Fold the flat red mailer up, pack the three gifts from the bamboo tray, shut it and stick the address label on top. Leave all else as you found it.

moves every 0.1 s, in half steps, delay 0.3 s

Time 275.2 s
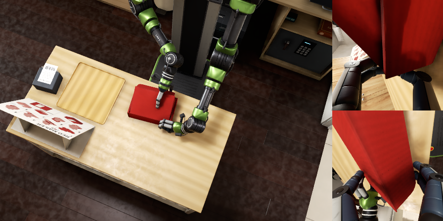C571 R499918410492595469547531583109t500437646i512563647m488561647e470859516 L495933375410537521534592481000t500504628i512495630m488494630e568853436

Rm500497501
hold
Rm500497501
hold
hold
hold
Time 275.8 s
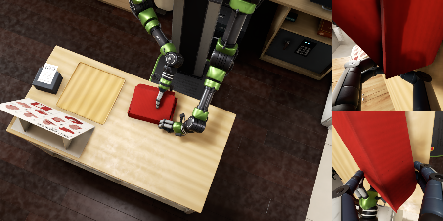C571 R499918410492595469547531583109t500437646i512563647m488562647e469859516 L495933375410537521534592481000t500504628i512495630m488494630e568853436

Rm500497500
hold
hold
hold
hold
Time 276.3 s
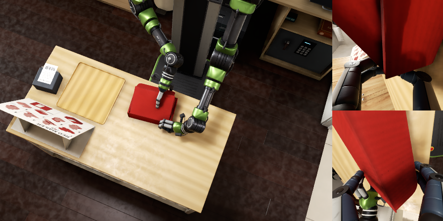C571 R499918410492595469547531583109t500437646i512563647m488563647e469859516 L495933375410537521534592481000t500504628i512495630m488494630e568853436

Rm500498501
hold
hold
hold
hold
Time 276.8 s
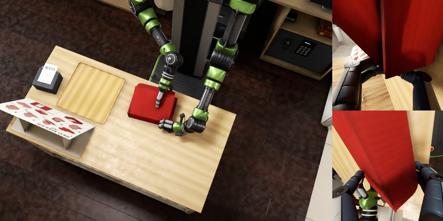C571 R499918410492595469547531583110t500437646i512563647m488563646e469859516 L495933375410537521534592481000t500504628i512495630m488494630e568853436

Rm500496501
hold
hold
hold
Rm500496502
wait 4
Rm500495501
R500500500
R497500487504500498500m500495500
R493500471510500498500
R487500453513502497500
R484502443513502497500
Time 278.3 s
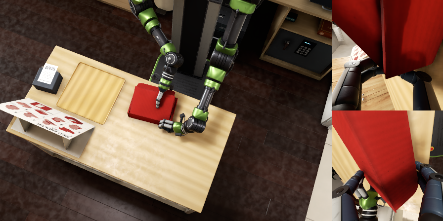C571 R499918410492595469547531583110t500437646i512563647m488563647e469859516 L495933375410537521534592481000t500504628i512495630m488494630e568853436

R482504439514500496500
R482506439514500496500
R488504451513500497500
hold
R501492506500500500500m500495502
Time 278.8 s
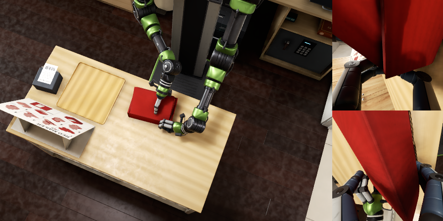C571 R497919403493597476548524584110t500437646i512563647m488563646e474860510 L495933375410537521534592481000t500504628i512495630m488494630e568853436

R508484532494502501500
R514468558486502504500
R521452576479502506500
R521442585479500506500
R521436582487500503500m500498501
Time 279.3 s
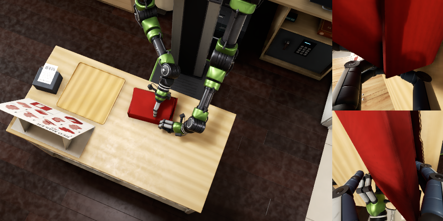C571 R496918400495598480548520585109t500437646i512563647m488562647e476860505 L495933375410537521534592481000t500504628i512495630m488494630e568853436

R515430561507500498500m500499500
R509426536525500495500m500502499
R502430504535500492500m500503499
R496440479536500491500
R492450462533500491500m500502499
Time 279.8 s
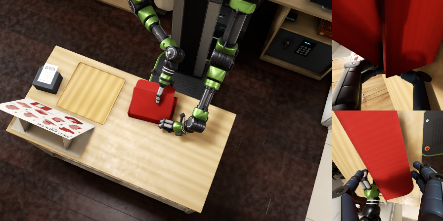C571 R500906414493596473548528583108t500437646i512563647m488559648e468859518 L495933375410537521534592481000t500504628i512495630m488494630e568853436

R489458457530500491500
R491468467522500495500
Rm500501500
R498492493
hold
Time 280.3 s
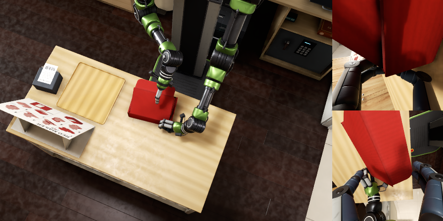C571 R499896409499600495549505587109t500437646i512563647m488562646e475860507 L495933375410537521534592481000t500504628i512495630m488494630e568854436

hold
hold
hold
hold
R500512497510500498500 L500498503500498500500
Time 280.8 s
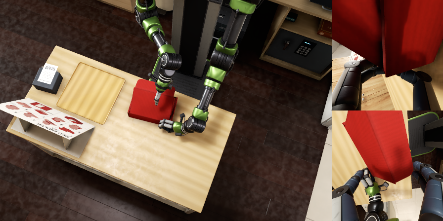C571 R498894408499600499549502587110t500437646i512563647m488563646e477860502 L495933375410537521534592481000t500504628i512495630m488494630e568854437

R497524495521498494500 L502498504
R496536492530498491500 L503498505
R496542492530498491500 L503500505
R499550494523500493500
R500556500
R501556508504500498500
R501548508
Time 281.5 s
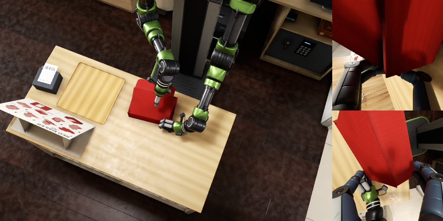C571 R498899407503599511548489587110t500437646i512563647m488563646e479860496 L495933375410537520534592481000t500504628i512495630m488494630e568854437

R498540499494500501500
R496536486493500502500 L500498503
R493530477493500502500m500498501
R492526472m500497501
R493522474m500495501
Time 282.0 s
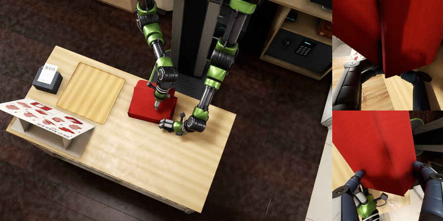C571 R498908407505598517548483586110t500437646i512563647m488564646e479860495 L495933376409537520534592482000t500504628i512495630m488494630e568854438

R493522477496500502500m500494501
R495522483490500502500m500493502
R498524493481500505500m500492502
R499526502471500507500m500491502
R502526507466500511500m500489502
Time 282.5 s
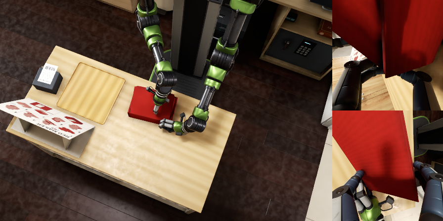C571 R497914402504599514548486587112t500437646i512563647m488567646e480860493 L495933376410537520534592482000t500504628i512495630m488494630e568854438

R502524510467502509500
R504520514471500507500m500487503
R507510523475500505500m500487503
R511500540478500505500m500486503
R515486561477502507500m500488503
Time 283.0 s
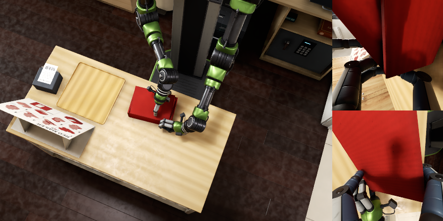C571 R496919401499600498548502588112t500437646i512563646m488567645e478860500 L495933376409537520534592482000t500504628i512496630m488494630e568854437

R520478580477502507500m500490502
R522472590m500494502
R522470587493500502500m500504499 L500498503497498500500
R515478564m500508498
Rm500508498
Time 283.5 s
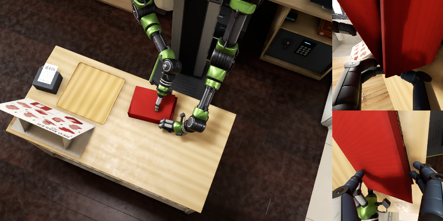C571 R499919409495598483548518586106t500437646i512563647m488556648e473860512 L495933376410537521534592482000t500504628i512495630m488494630e568854438

L502498501500500500500
Rm500503500
hold
hold
hold
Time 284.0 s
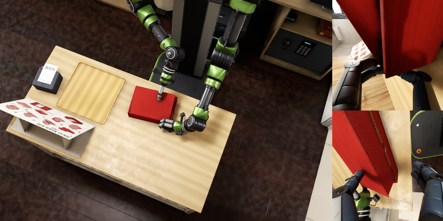C571 R501915420494598479548521585109t500437646i512563647m488561647e467858519 L495933376409537520534592481000t500504628i512495630m488494630e569854438

hold
R502498501
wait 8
R501502506500498500500 L501500498500498500500
R500506510500496500500 L504498495500496500500
R501516514 L511494486
R502526517 L522484479
R503534518 L540460470
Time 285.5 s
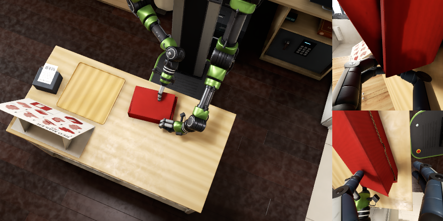C571 R501915420495598480548520586110t500437646i512563647m488563647e467858519 L495933376409537520534592481000t500504628i512495630m488494630e569854438

R503542518t500501500 L552440470
R503544515 L546446478
R503544513 L529464490
R502538510t500502500
R501532506t500503500
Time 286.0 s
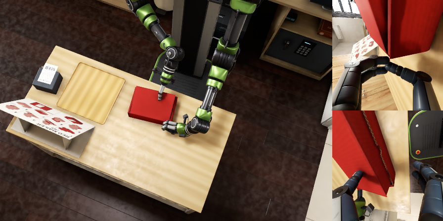C571 R502920423495598479546521586112t500435645i512563647m488563647e465858521 L500928371409537518534592482000t500504628i512495630m488494630e571854438

R499522504
R500516503t500504501
hold
hold
hold
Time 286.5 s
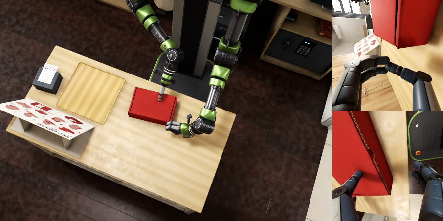C571 R502927424495598479546521586112t500434645i512563647m488563647e465858520 L504924370409537518534592482000t500504628i512495630m488494630e572855439

Rt500504502
Rt500505502
hold
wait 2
Rt500505501
hold
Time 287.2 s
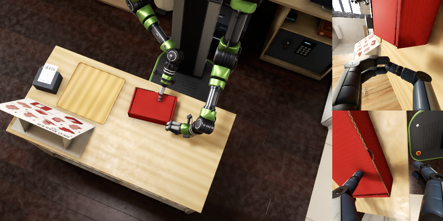C571 R502928424495598479546521586110t500436645i512563647m488563647e465858520 L504924370409537518534592482000t500504628i512495630m488494630e572855439

hold
Rt500505501
hold
hold
Rt500505501
hold
hold
Rt500505501
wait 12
R480458502504506495500t500506501i500497500m500498500
R456416500506516492500t500512500i500489500m500490500 Lt500504501i500496500m500496500
R432396498510534482500t500512500i500488500m500489500 Lt500516502i500489500m500486501
R414404497514552473500t500510499i500488500m500489500 Lt500525501i500478500m500480500
R404424497517564467500t500511500i500488500m500489500 Li500481500m500484500
R397438496519570464500t500512500i500488500m500488500 Lt500515499i500483500m500486500
R392450497519572464500t500512500i500488500m500488500 Li500491500
R388458499519574464500t500512500i500488500m500488500
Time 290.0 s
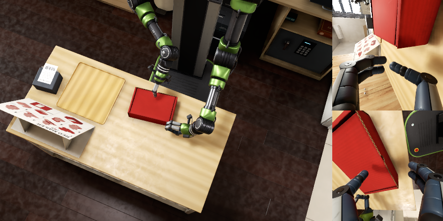C571 R494915424500599484559513579087t500449646i512552647m488553647e467857524 L504924370409537518534592482015t500517630i512486630m488484631e572855439

R383466501513572465500t500512500i500488500m500488500 Lt500501500
R378472504508572462500t500512500i500488500m500488500 L502496501
R376482507502572463500t500507500i500488500m500488500 L500478503
R373490510499572463500t500505500i500495500m500495500 L499458507
R375496511499572463500t500504500i500495500m500494500 L499448517497502497500
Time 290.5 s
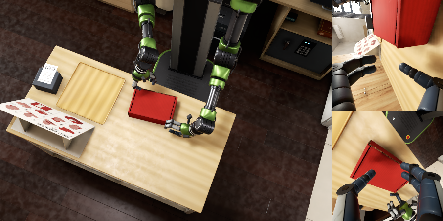C571 R473906423519598491589486543052t500466646i512534647m488536647e476859522 L504924370409537518534592482044t500531629i512470630m488470631e572855439

R374498516499572463500t500504499i500498499m500498499 L497450526494506492500
R370498520496572463500t500508498i500494499m500494499 L496462533490510487500
R365500527492570465500t500501500i500499500m500498500 L494474539487514481500
R358500532487570466500t500499501 L493486541485518480500
R355502539484570469500 L494492542485518477500
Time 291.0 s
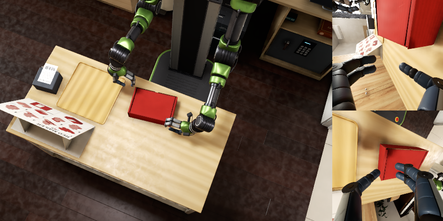C571 R450903424537590478592461498032t500475646i512524646m488525647e481860514 L503918371410539519535591481045t500531629i512470630m488470631e573856444

R354502543481570469500 L494496542485518477500
R354504549480570471500t500499500 L496498543485518477500
R358508557480570471500 L494498542484518479500
R359512566480570471500 L494498542482518478500
R360518577477570474500 L493500543483518476500
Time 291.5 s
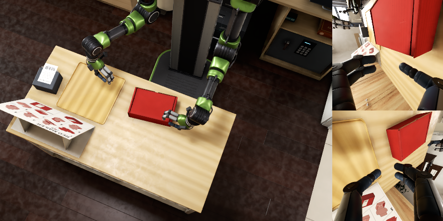C571 R422903430541577452570439463029t500477646i512522646m488523647e478860505 L502915379418553523545583468045t500531629i512470630m488470631e574858450

R361526588476568478500 L494498542483518476500
R364534601474566484500 L494500542485518477500
R369540610473564486500 L496498540485516477500
R374544617472564487500 L496498530490512484500
R377548619472562487500 L499498517
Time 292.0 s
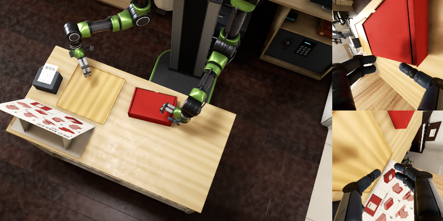C571 R394906441526561425535422448030t500476646i512523646m488523647e468860501 L501915387431567526552571453045t500531629i512470630m488470631e574859456

R378550618472564487500
R378554612473562489500
R378564586478552489500
R383570555485538493500
R416554527491524495500
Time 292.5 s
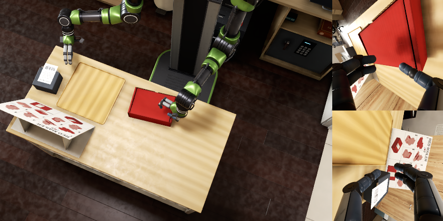C571 R368914463496543410506410456030t500476646i512523646m488523647e456858504 L501915392440576526555562445045t500531629i512470630m488470631e574859458

R453532511
hold
hold
hold
hold
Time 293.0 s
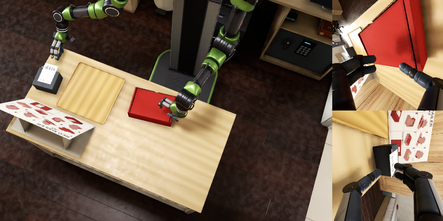C571 R347925474475533409491406468030t500476646i512523646m488523647e437851509 L500915392440576526555562445045t500531629i512470630m488470631e574859458

hold
hold
hold
hold
R504496501
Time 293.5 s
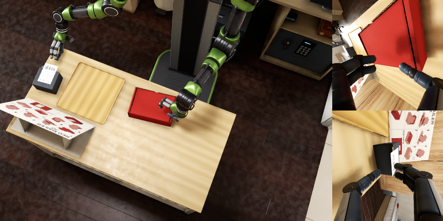C571 R347926474474534410490406467030t500476646i512523646m488523647e436851509 L501915392440576526555563445045t500531629i512470630m488470631e574859458

hold
hold
hold
R489500473t500504500i500496500m500496500
R477502445t500506498i500496499m500496499
